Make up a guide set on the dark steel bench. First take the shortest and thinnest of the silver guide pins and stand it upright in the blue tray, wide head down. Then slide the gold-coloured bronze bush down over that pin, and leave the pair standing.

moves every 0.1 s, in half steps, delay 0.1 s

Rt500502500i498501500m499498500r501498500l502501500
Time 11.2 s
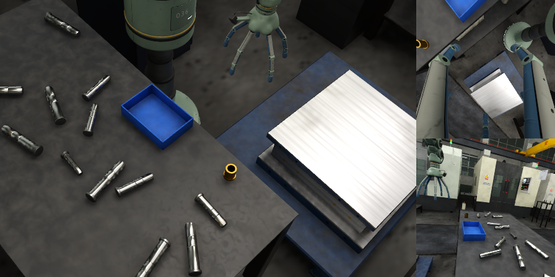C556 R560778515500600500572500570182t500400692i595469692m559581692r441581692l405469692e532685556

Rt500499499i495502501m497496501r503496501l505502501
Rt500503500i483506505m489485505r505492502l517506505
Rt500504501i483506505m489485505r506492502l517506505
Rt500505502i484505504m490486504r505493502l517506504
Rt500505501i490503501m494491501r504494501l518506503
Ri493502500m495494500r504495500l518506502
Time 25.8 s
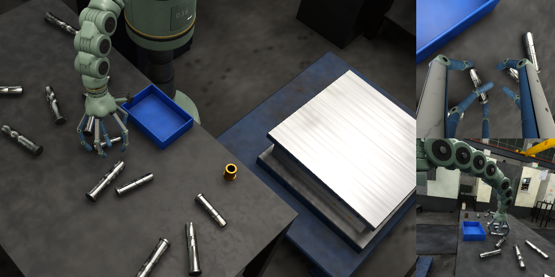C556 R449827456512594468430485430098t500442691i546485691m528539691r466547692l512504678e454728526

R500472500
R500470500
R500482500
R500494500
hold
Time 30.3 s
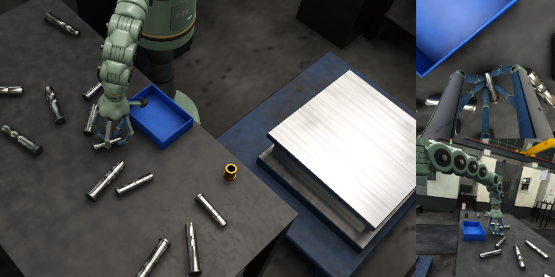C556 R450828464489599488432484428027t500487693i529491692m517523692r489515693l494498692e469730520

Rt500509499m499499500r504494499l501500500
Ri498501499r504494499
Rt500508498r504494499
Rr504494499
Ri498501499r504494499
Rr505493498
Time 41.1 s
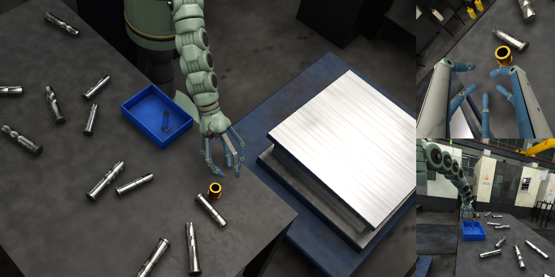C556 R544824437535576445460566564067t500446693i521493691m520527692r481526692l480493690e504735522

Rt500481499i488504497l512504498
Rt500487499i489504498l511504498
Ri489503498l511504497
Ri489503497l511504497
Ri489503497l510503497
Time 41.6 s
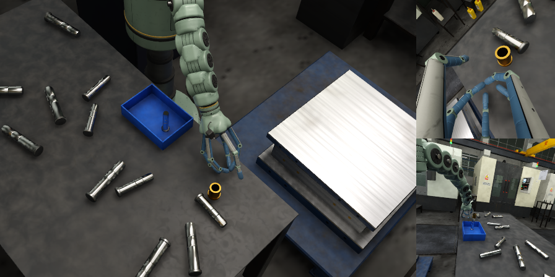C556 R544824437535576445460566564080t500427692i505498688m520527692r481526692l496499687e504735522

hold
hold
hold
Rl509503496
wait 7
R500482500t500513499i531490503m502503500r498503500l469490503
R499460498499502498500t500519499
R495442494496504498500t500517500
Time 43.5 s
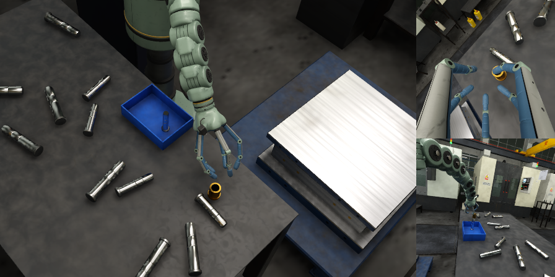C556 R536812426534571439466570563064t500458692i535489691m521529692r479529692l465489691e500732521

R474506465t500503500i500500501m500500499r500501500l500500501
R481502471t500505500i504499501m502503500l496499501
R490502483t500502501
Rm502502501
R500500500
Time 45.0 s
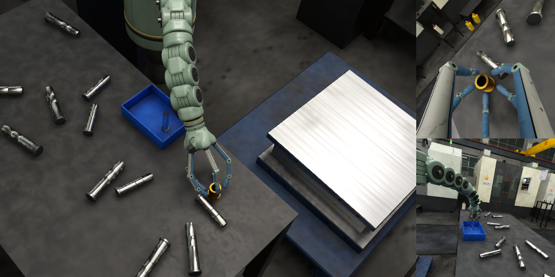C556 R532825420533570437467571562056t500466691i532490692m520528691r480527692l468490691e498749517

hold
hold
hold
Rt500481502i494502502l506502502
Ri488504498l512504499
Rt500481501i486504497l513504498
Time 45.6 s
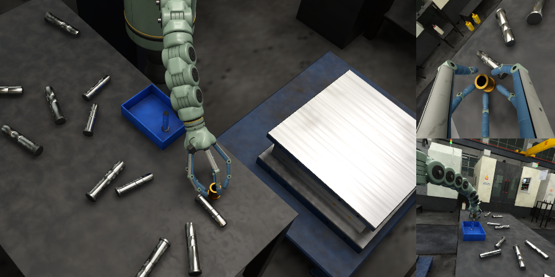C556 R532825420533570437467571562066t500450693i526492692m520528691r480527692l474491692e498748518

Rt500481499i486505496l514505496
Rt500482499i487504497l515505495
Rt500487498l515505494
Ri487504496l515505495
hold
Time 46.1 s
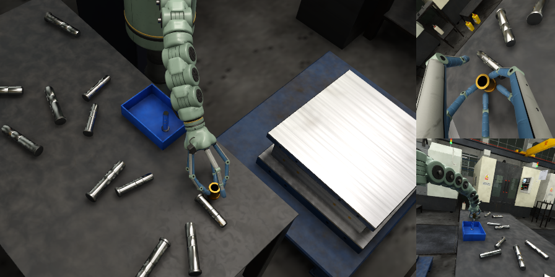C556 R532825420533570437467571562081t500427691i522493691m520528691r480527692l479493691e498748518

Rl513504495
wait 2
R500478500
R500454500
R499426498500498500500
R498414501500494500500
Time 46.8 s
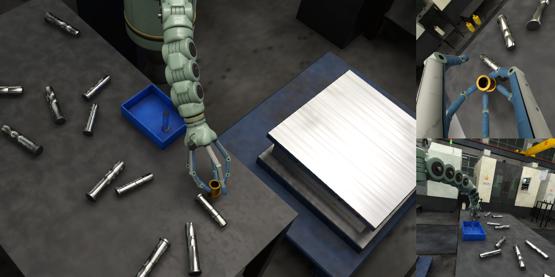C556 R532816420534570437467572562082t500427691i521493691m520528691r480527692l479493690e498741518

R497400500500490500500
R495400504503488500500e475444503
R481424524503488500500e458434511
R458450548500488500500e450418527
R443478572502486499500
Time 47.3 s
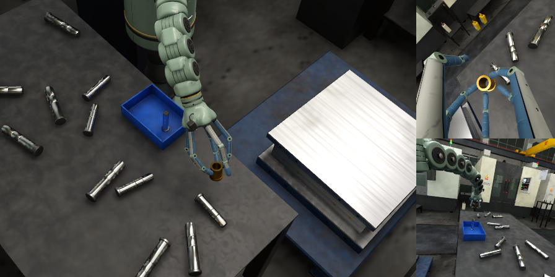C556 R528795426539570440461572558082t500427691i521493691m520528691r480527692l479493690e490722522

R438494581503486500500
R435504583504486502500
R436506585503488500500
R439510585504486499500
R439508582506486501500
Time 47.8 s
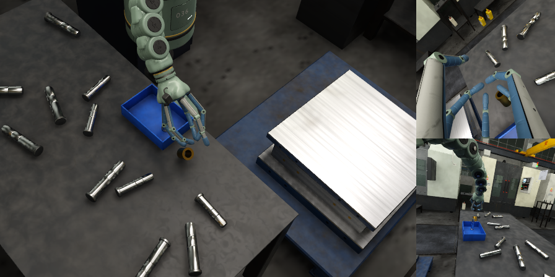C556 R512794447546569444456573553082t500427691i509497687m521528691r480528692l491497686e474708533

R457506556504490502500
hold
hold
hold
hold
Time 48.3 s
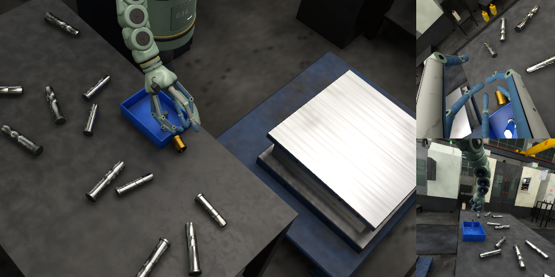C556 R507795454548570447453571552082t500427691i509497687m521528691r480528692l491497686e469706536

hold
hold
R500500500
hold
hold
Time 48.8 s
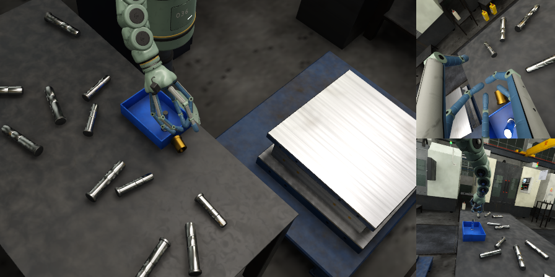C556 R507795455548570447453571552082t500427691i509497687m521528691r480528692l491497686e469706536

Rt500517500i514495504r506492501l485495505
Rr510486496
Ri514495503r510486495l486495503
Rt500503500i513496502r510487495l488496501
Ri512496501r509487494
Ri512496501r509487493
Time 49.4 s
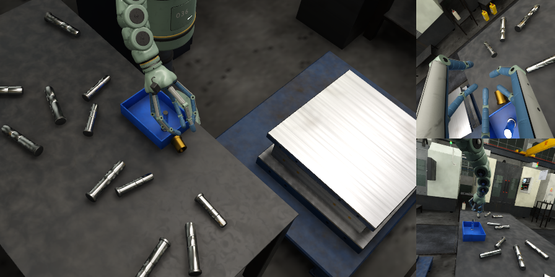C556 R507795455548570447453571552056t500444691i529491692m521528691r493510687l471491691e469706536

Ri512496500r509488492
Ri512496500r509488492
Ri512496499r508489491
Ri511497499r508489491
Rr508489490
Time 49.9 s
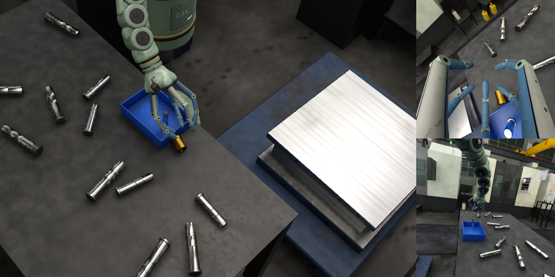C556 R507795455548570447453571552057t500444691i548484692m521528691r508490673l468490691e469706536

Rr507490490
R500502500500498503500r507490489
R504508502502494513500r507491489
R506516505507488527500r506491488
R507522502511482532500r504494490
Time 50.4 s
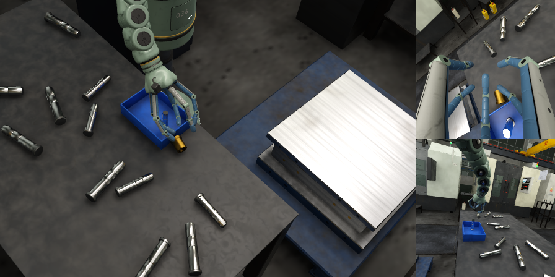C556 R507797455545574450446567551070t500444691i553483691m521528691r519473656l468490691e473705535

R506526501511482532500r503496492
R502526496510482530500r501498493
R504528499510480530500r501499494
R505528496511478529500r501499494
R506526495513478528500r501499494
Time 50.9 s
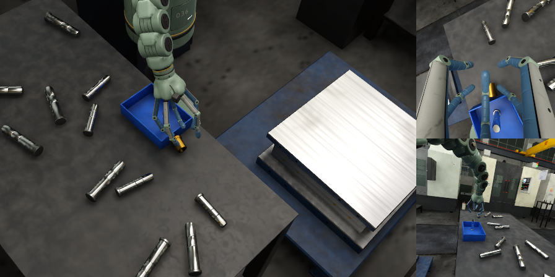C556 R507805456528590465421542545075t500444691i553483691m521528691r523468643l468490691e483710529

R506528495513478525500r500499494
R504530495512480523500r500500494
R499534498508488514500r500500494
R500532500r500500494
R500518500r500500494
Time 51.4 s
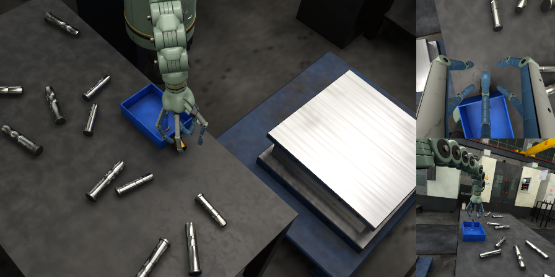C556 R507813456514597479408521535075t500444691i553483691m521528691r524467633l468490691e487723522

Rr500500494
Rr500500494
Rr500500494
R500502500r500501494
R500518500r499501495
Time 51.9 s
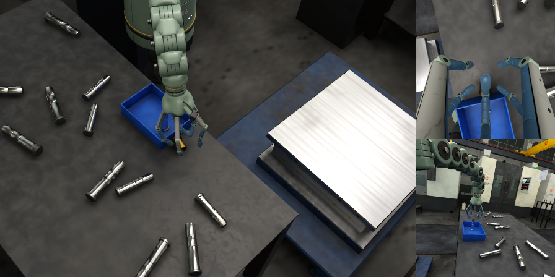C556 R507815456514597478409521534075t500444691i553483691m521528691r524467623l468490691e487723522

R500536500r499501495
R500546500
R498546501r500500498
R498538501
R498528501
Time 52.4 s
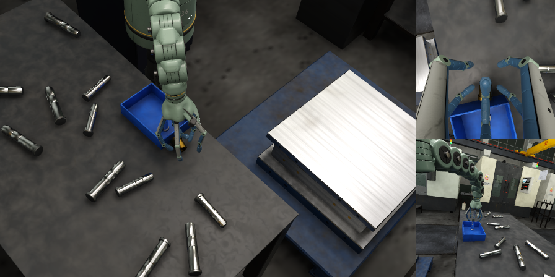C556 R507824456514597478409521534074t500444691i553483691m521528691r523468617l468490691e487729521

R500516500
hold
hold
hold
Rm496495502l506502502
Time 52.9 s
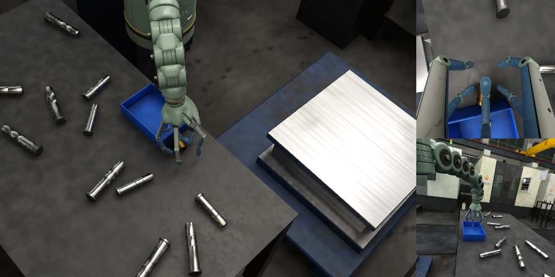C556 R507827456514597478409521534074t500444691i553483691m521528691r523468616l468490691e487731521

Rm493490499l511504499
Rm492489498l513504498
Rm491488496l514504496
Rm492489497l513504497
Rm492489496l514504496
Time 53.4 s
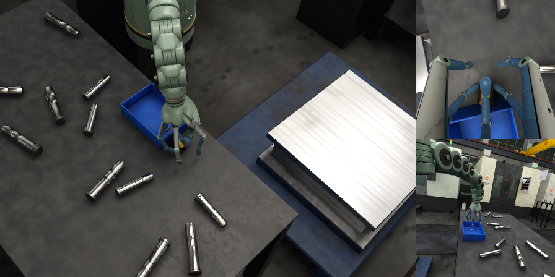C556 R507827456514597478409521534067t500444691i553483691m514519691r523468616l478493691e487731521

hold
hold
hold
R502490499
R504478495e500494503
R505470494494504499500e502478509
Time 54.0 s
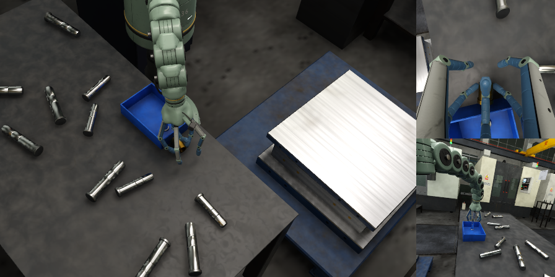C556 R507826456514597478409521534067t500444691i553483691m514519691r523468616l479493691e487730521

R505468494489508498500e507462520
R509474498480514497500e514456532
R509482496472520493500e525454544
R504490499471522491500
R506490495470522490500
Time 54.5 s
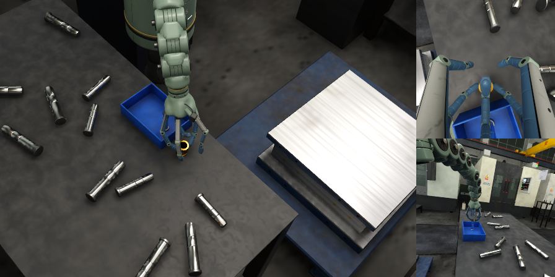C556 R509820453515591460414532541066t500444691i553483691m513518691r523468616l481494691e492719529

R510496493473520490500e532502541
R506500491474520489500
R502502493480516493500
R502502499489508496500
R504502499496502498500
